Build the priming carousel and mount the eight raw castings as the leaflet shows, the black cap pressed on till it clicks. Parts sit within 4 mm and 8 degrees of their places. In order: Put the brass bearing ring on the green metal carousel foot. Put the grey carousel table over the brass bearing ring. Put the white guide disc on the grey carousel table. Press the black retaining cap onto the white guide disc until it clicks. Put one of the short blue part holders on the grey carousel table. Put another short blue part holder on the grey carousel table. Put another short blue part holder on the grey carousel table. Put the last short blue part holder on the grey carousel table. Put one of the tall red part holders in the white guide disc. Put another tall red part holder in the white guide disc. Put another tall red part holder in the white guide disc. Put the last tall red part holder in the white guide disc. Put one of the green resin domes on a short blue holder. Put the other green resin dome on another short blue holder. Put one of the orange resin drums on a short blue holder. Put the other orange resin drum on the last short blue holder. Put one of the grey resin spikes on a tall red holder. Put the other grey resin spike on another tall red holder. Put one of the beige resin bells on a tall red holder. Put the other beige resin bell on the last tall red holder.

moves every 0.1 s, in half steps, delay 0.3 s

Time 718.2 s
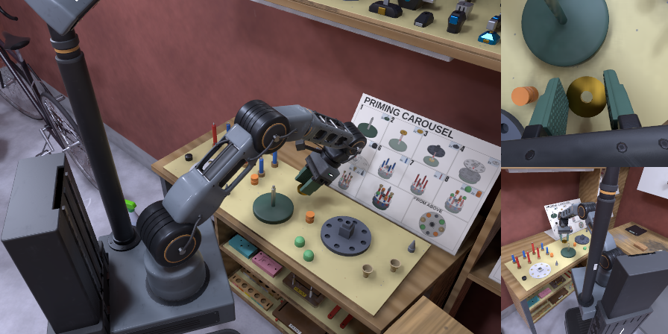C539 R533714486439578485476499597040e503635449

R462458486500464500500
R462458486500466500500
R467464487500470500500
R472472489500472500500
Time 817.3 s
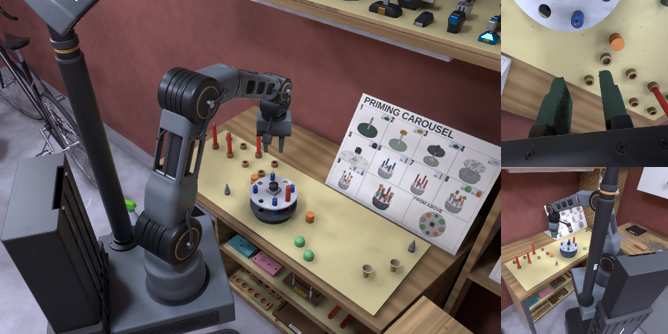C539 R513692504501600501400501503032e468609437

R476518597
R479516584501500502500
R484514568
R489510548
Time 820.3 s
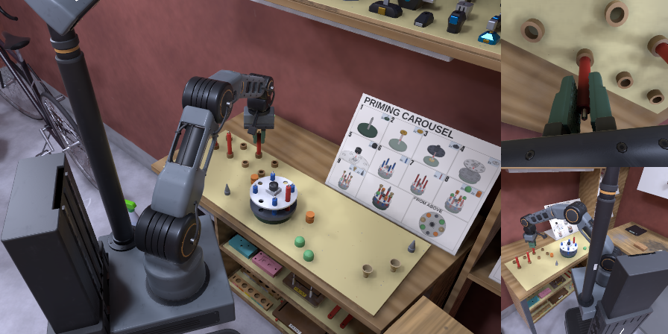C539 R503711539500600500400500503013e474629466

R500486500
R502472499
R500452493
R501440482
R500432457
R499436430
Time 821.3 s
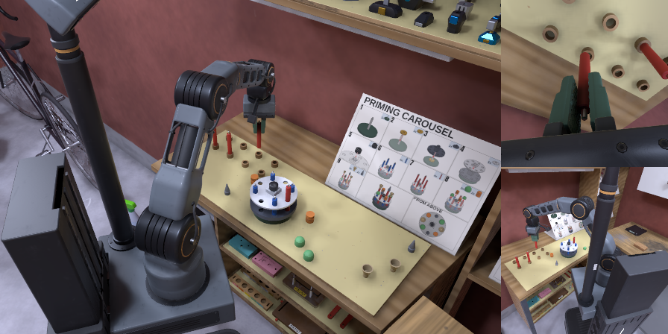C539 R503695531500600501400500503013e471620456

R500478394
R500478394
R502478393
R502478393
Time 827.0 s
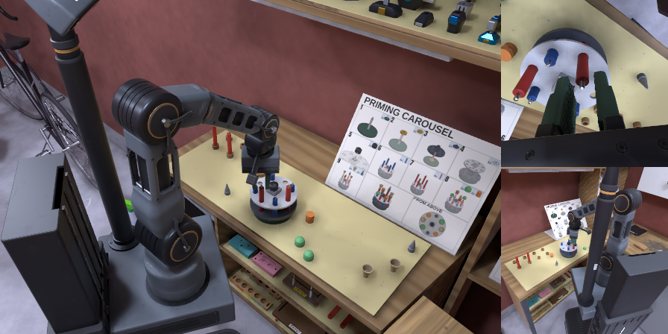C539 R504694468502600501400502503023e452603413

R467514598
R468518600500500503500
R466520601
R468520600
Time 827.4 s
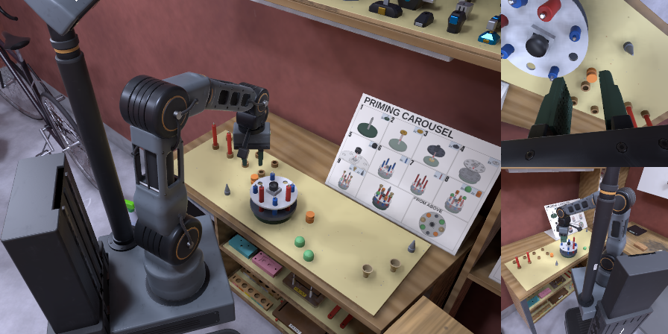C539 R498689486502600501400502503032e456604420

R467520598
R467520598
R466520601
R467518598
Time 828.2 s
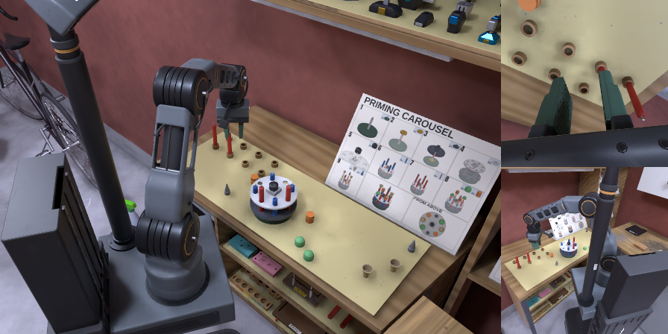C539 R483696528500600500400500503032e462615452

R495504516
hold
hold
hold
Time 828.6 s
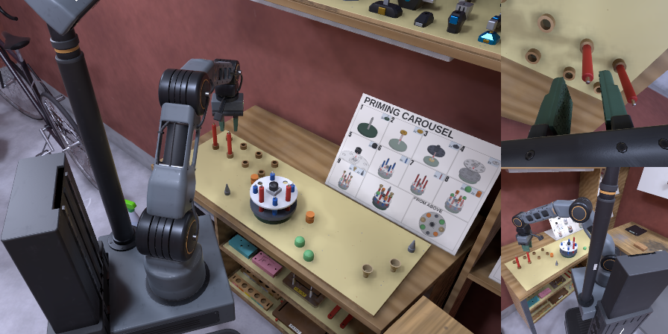C539 R479698539500600500400500503032e462621461

R500510500
R500522500
R500534500
R499542498
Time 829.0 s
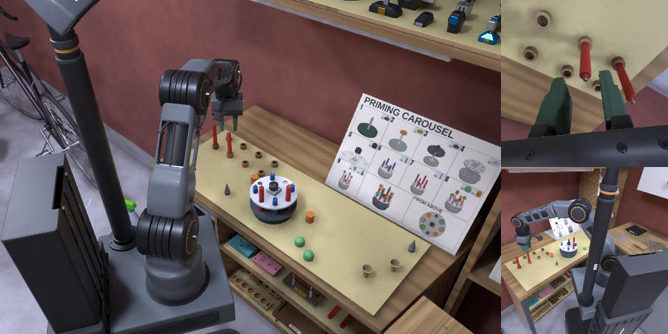C539 R479699540500600501400500503032e462621461

R499540498
R500532500
R500524500
R500516500
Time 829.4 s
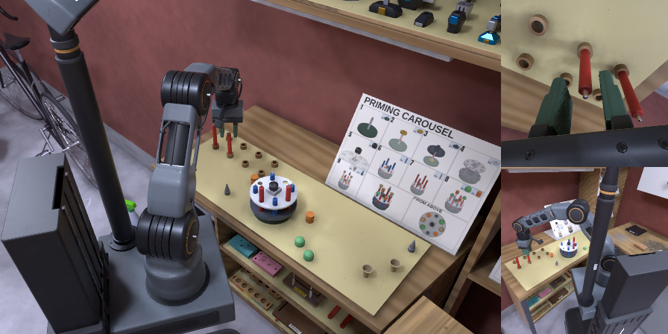C539 R479706540500600500400500503032e462623463

R500508500
hold
hold
R500500500500500500468
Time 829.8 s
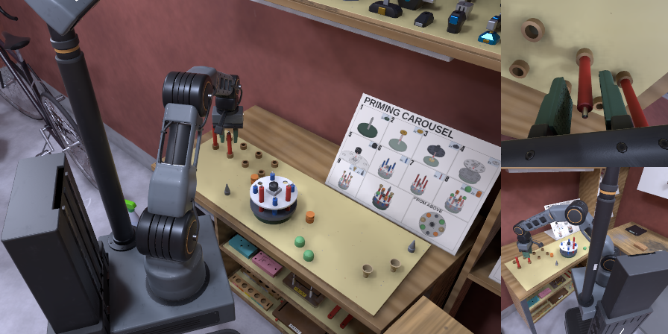C539 R479711540500600500400500503032e463624465

hold
hold
hold
hold
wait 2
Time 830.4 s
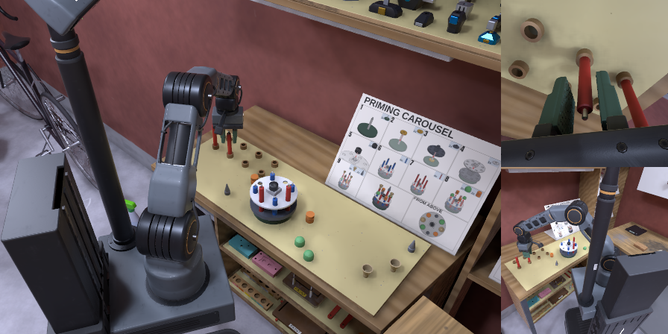C539 R479711540500600500400500503022e463625465

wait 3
R500486500
R502472499
R504454495
R510442487
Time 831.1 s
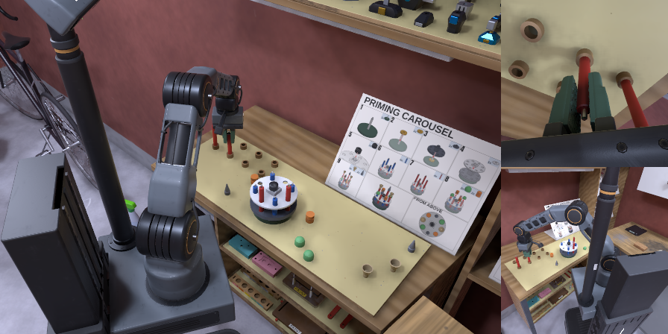C539 R479711540500600500400500503013e463625465

R526434468
R541434448
R552446433
R557460424
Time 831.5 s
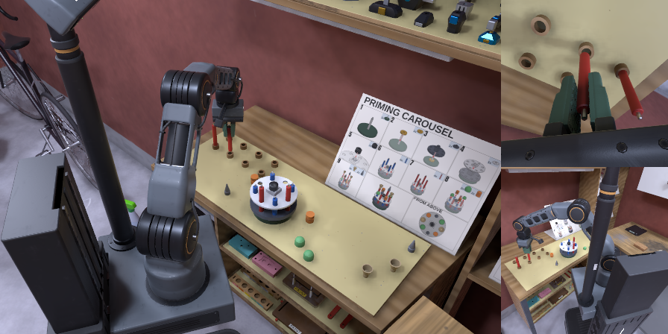C539 R480702539500600501400500503013e462621461

R561470421
R562474420
R562476420
R562478420
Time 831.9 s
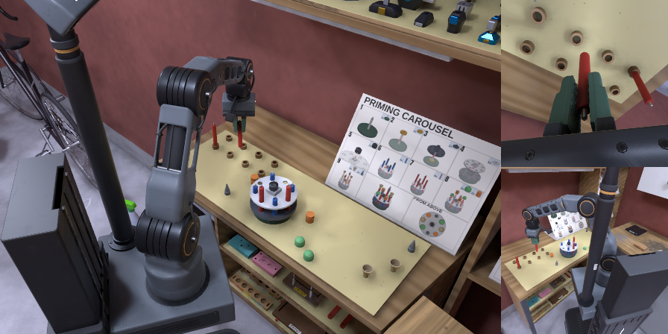C539 R490691526500600501400500503013e464614449

R564478419
R565478420
R563480421
R562488423500500500500
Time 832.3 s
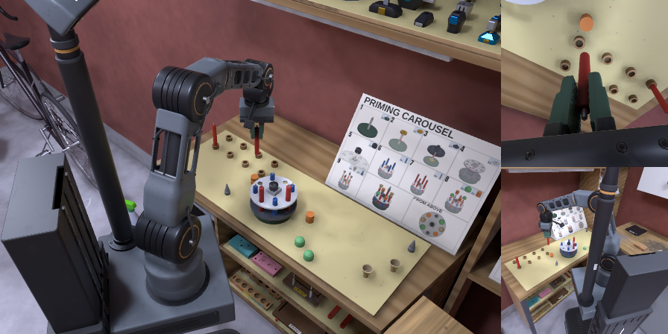C539 R503685509500600501400500503013e465609438

R550510434
R538532451
R522540473
R512536489
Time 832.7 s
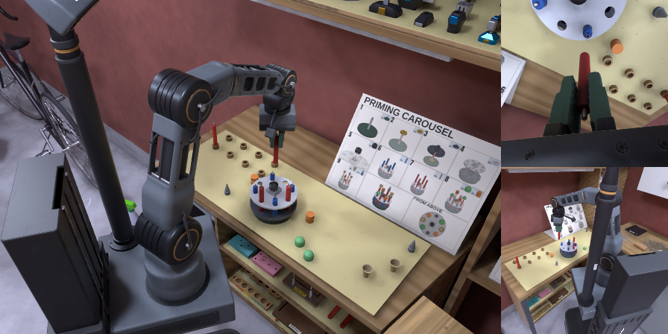C539 R517682493500600501400500503013e465606429

R503524498
R500510500
hold
hold
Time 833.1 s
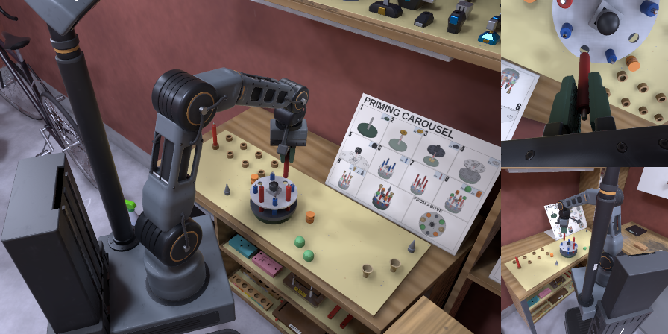C539 R523688486500600501400500503013e468607429

R500502500
R499506498
R497510500499500498500
R498510501
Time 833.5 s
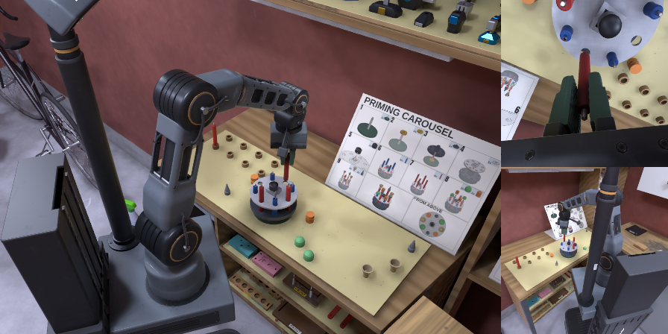C539 R523690486500600501400500503013e468607429

R500510500
R500512500
R500512500
R500510500
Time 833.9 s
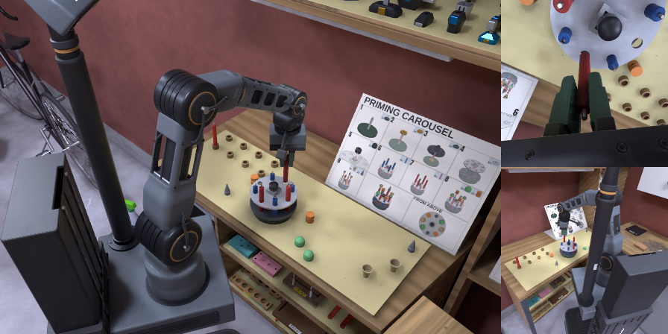C539 R522692486501600500400501503013e468607430

R500510500
R500512500
R500512500
R500510500
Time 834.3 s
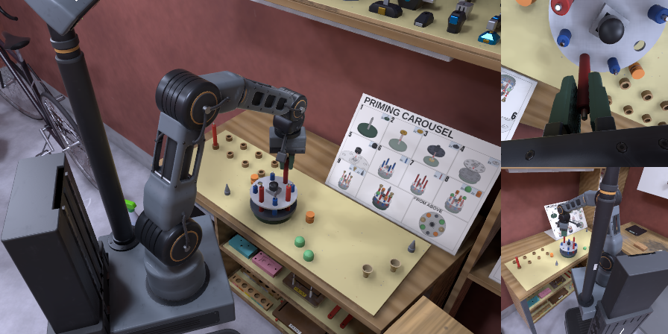C539 R522694486501600500400501503013e469607430

R502510499
R502510499
R500510500
R500510500
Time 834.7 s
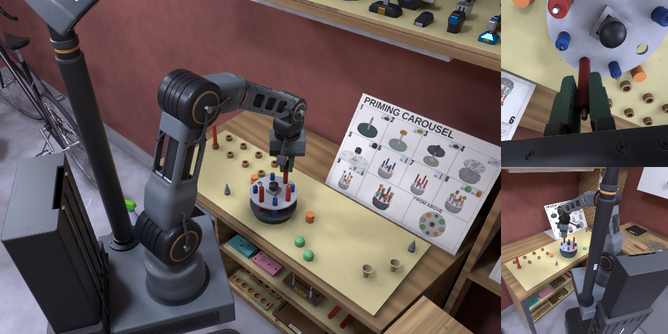C539 R522697486501600500400501503013e469608431

R500512500
R500512500
R500510500
R500510500
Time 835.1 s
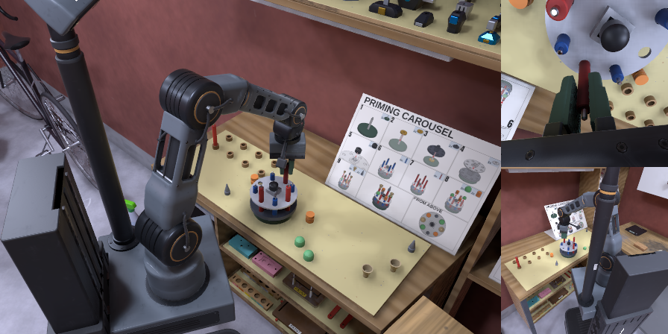C539 R522699486501600500400501503013e470608432

R499510498
R499510498
R500510500
R500512500
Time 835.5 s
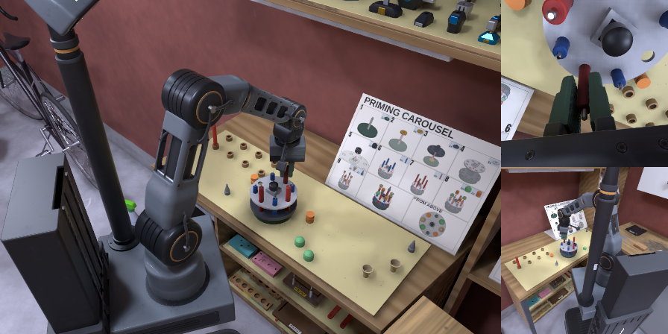C539 R522701486501600500400501503013e471608433

R500512500
hold
hold
hold
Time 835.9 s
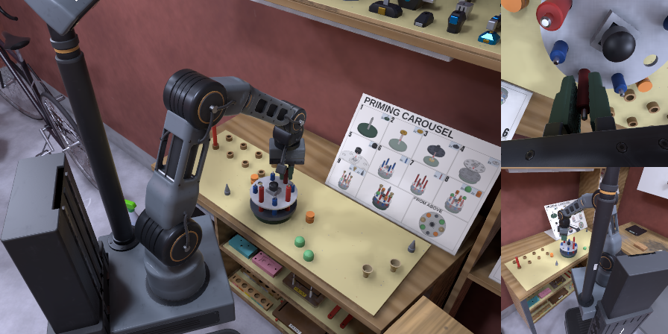C539 R522704486501600500400501503013e472609433

R502498499500500500510
hold
R500500500
hold
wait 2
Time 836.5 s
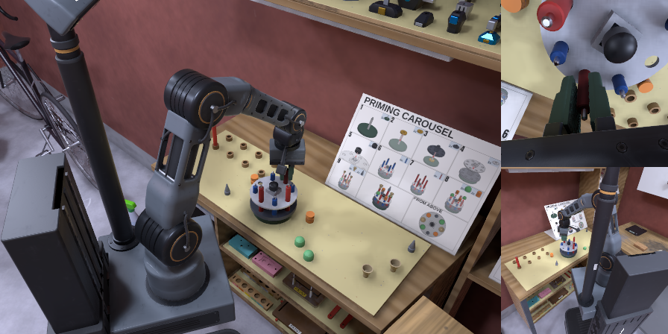C539 R522704486501600500400501503017e472609434

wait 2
R500482500
R500464500
R500442500
R496430505500500500509
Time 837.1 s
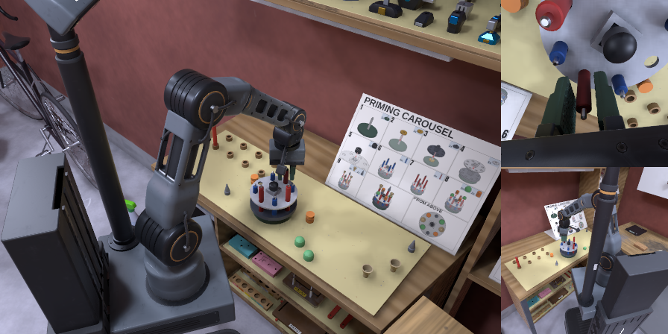C539 R522704486501600500400501503023e472609434

R478428527
R458440550
R442468569
R437494579
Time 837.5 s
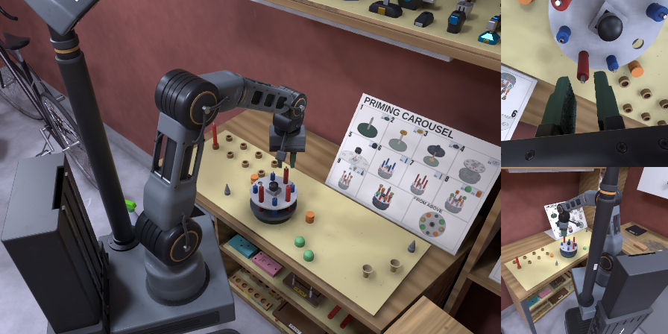C539 R522691487501600500400501503023e468607430

R435512583
R432520582
R432522582
R432522582501500502500
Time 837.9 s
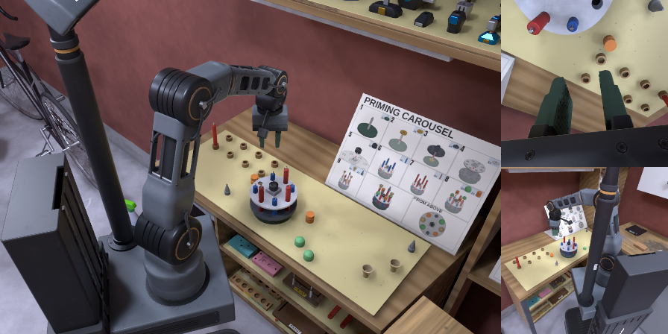C539 R509685501501600500400501503032e465607433

R432522582
R432522582
R433522584
R433522584
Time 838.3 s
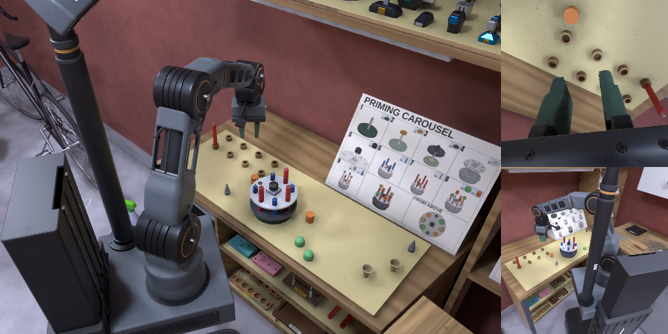C539 R494690519501600500400501503032e464611443

R433524584
R433522581
R442520569
R452516556
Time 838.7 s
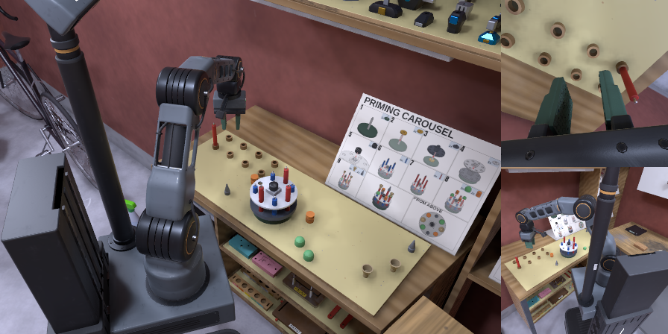C539 R480694536501600500400501503032e462617456

R468512540501500502500
R479508529
R491504514
hold
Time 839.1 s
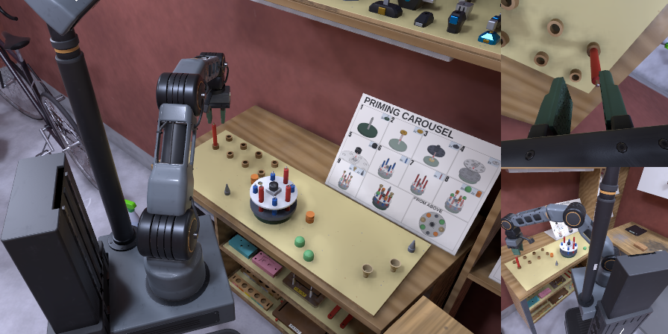C539 R468698550500600500400500503032e458626467

hold
R500500500
hold
R500506500
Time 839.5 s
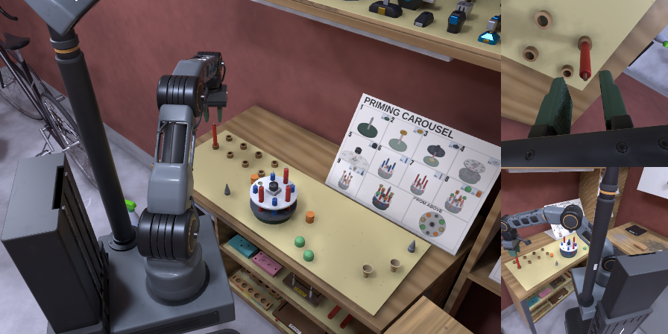C539 R466698552500600500400500503032e457629470

R500516500
R500528500
R500538500
R500542500
R499538498
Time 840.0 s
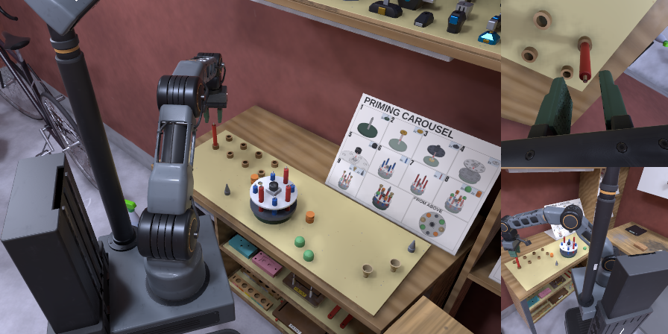C539 R466700552500600500400500503032e457629470

R500530500
R500520500
R500512500
hold
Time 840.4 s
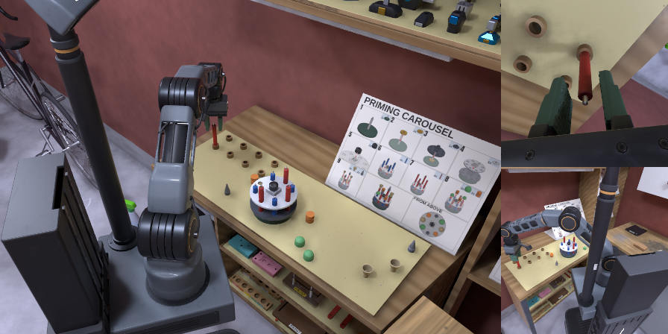C539 R466708552500600500400500503032e458631472

hold
R500500500500500500468
hold
hold
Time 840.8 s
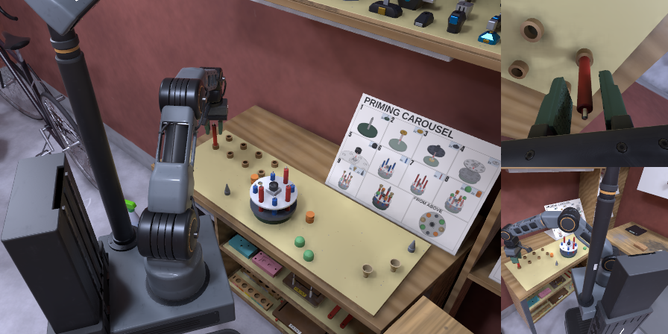C539 R466711553500600500400500503032e458632473

hold
hold
hold
hold
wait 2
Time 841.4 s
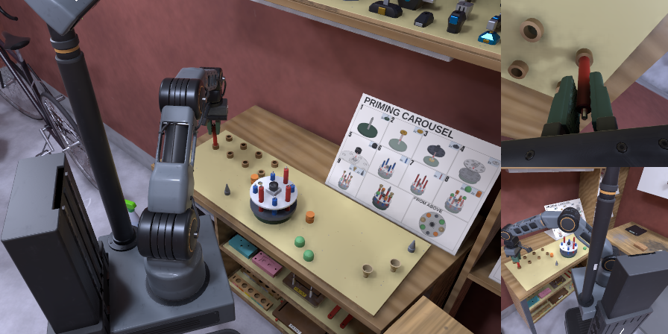C539 R466711553500600500400500503014e458632473

hold
R500486500
R502472499
R502454493
R508440484
R522436460
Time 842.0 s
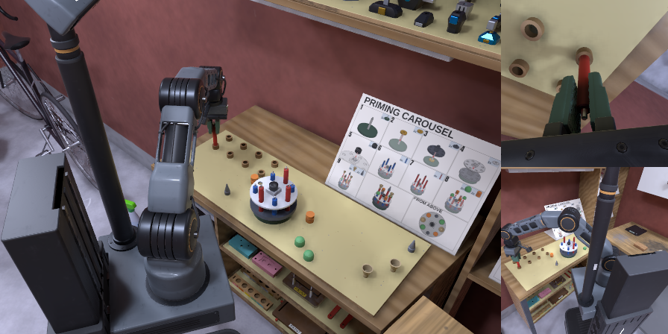C539 R466709553500600500400500503013e458632473

R537442436
R544456419
R549472412
R551484408
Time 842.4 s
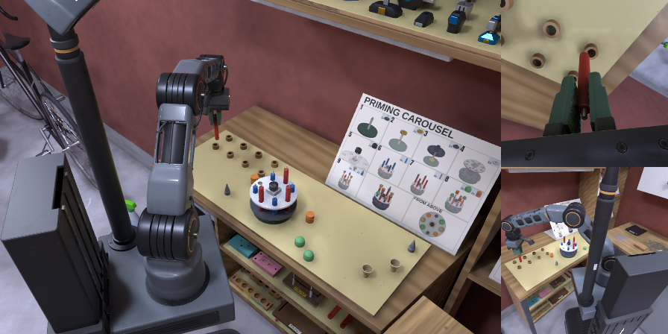C539 R469697547500600501400500503013e458626467

R552488407
R551488406
R550488407
R551488408
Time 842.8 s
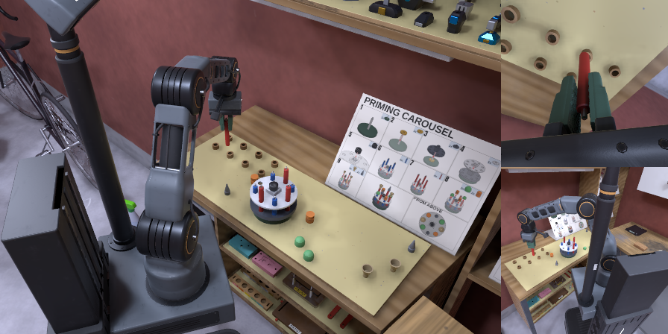C539 R479692529500600501400500503013e460615452

R552490407
R552490407
R549490410
R545494418
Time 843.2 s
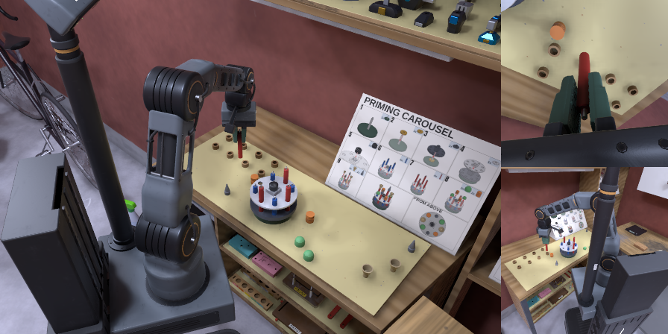C539 R490689509500600501400500503013e461608437

R539500430
R530510450498500501500
R519516468
R509514486
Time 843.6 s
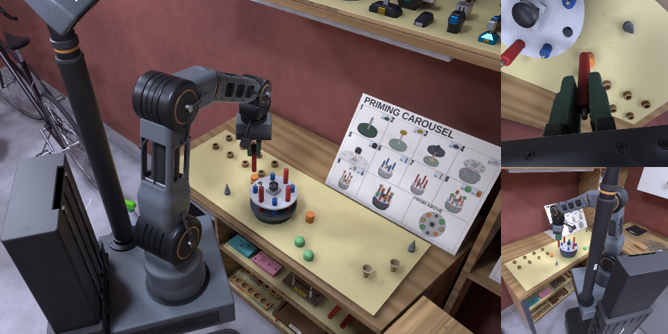C539 R501688491500600501400500503013e459605425

hold
hold
hold
R500502500
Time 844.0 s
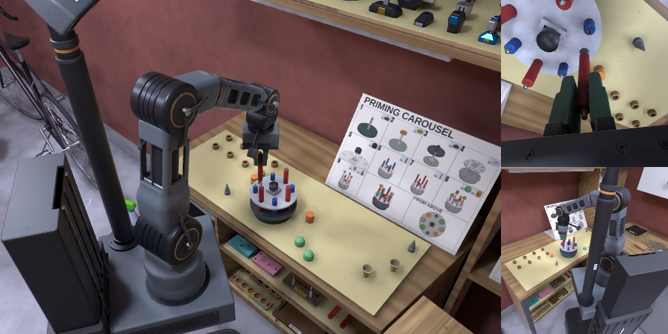C539 R504690485499600500400499503013e459604423

R500506500500500497500
R499510498
R499510498502500499500
R500510500
R500510500
R500512500
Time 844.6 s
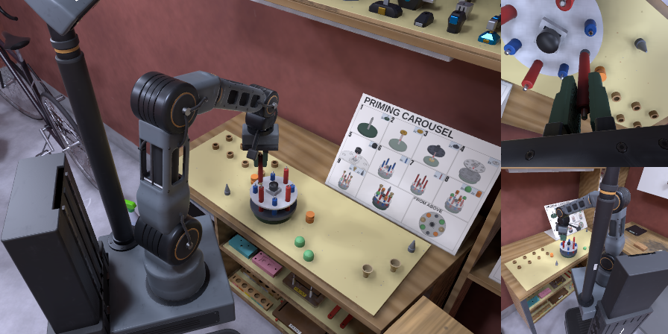C539 R504691485501600500400501503013e459604423

R500510500
R500510500
R500510500
R500512500
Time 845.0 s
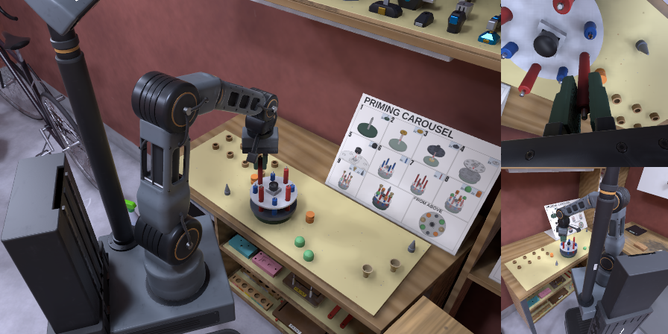C539 R504694485501600501400501503013e460604424

R500512500
R500510500
R500510500
R500510500
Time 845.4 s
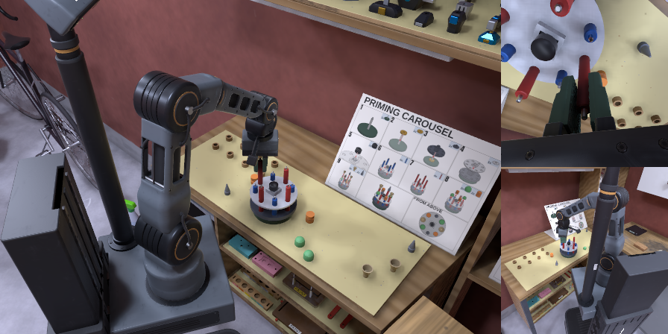C539 R504696485501600501400501503013e460605425

R500510500
R500510500
R500510500
R500510500
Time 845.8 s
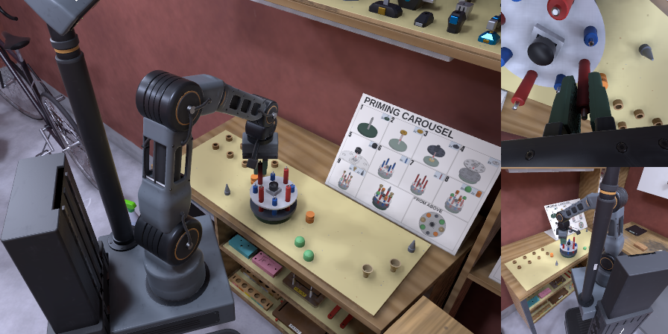C539 R504698485501600501400501503013e461605426

R500510500
R502512499
R502512499
R500510500
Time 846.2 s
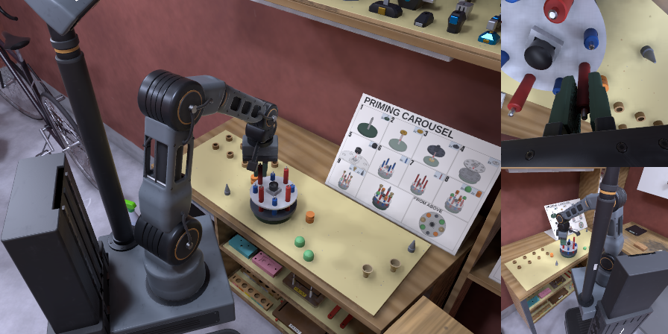C539 R504700485501600501400501503013e462605427

R500510500
R500510500
hold
hold
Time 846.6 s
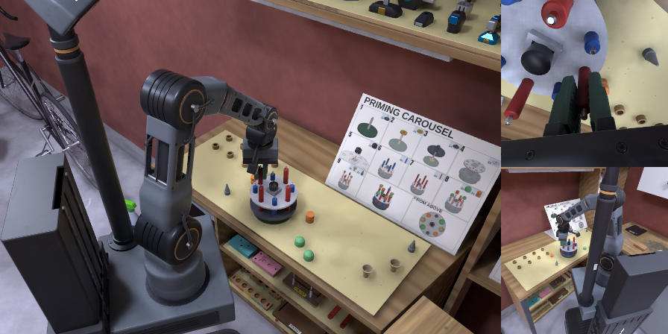C539 R504703485501600501400501503013e463606428

hold
R500500500500500500510
hold
hold
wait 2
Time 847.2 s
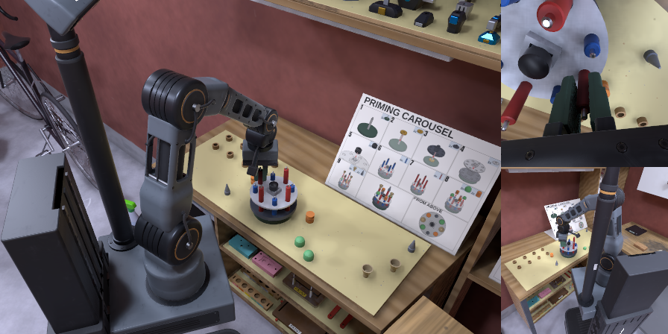C539 R504704485501600501400501503013e463606428

hold
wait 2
R500482500
R500462500
R502440499
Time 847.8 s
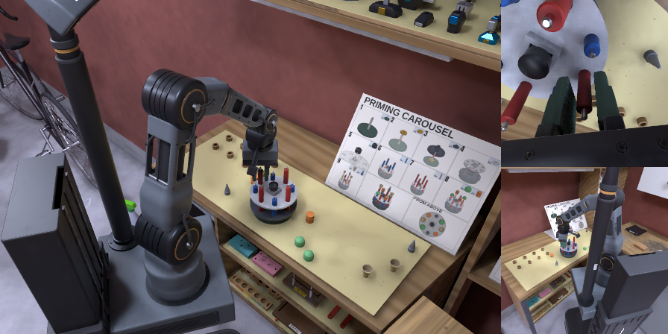C539 R504704485501600501400501503023e463606428

R506428491500500500523
R522432466
R538450438
R551482418
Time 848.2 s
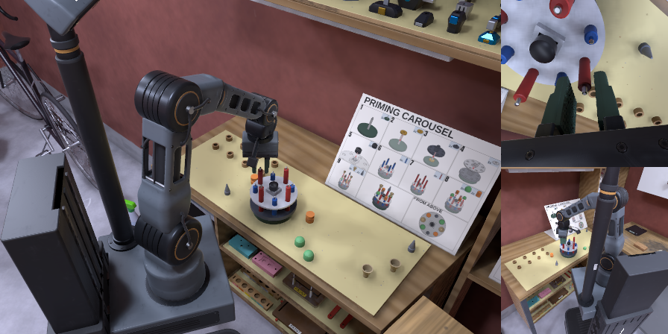C539 R504695485501600501400501503023e461605425

R555510410
R557528406498500501500
R557536406
R555544410
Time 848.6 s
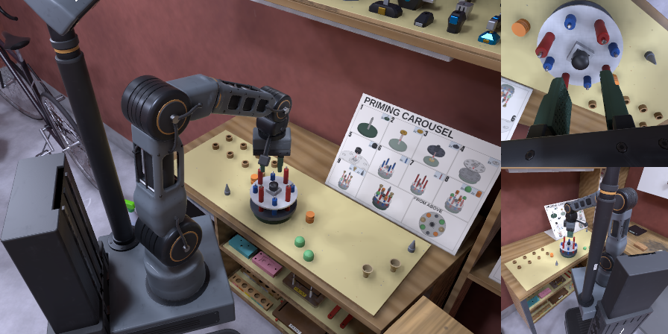C539 R513687472501600501400501503038e456604417

R551554418
R539574435
R528592454
R515592473
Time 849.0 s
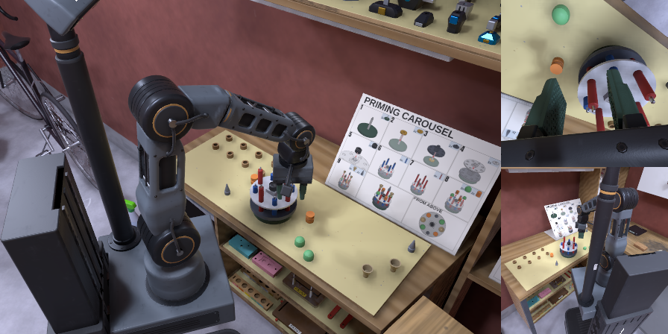C539 R525694453500600501400500503046e458604416

R507578487
R502556496
R500538500
R500520500
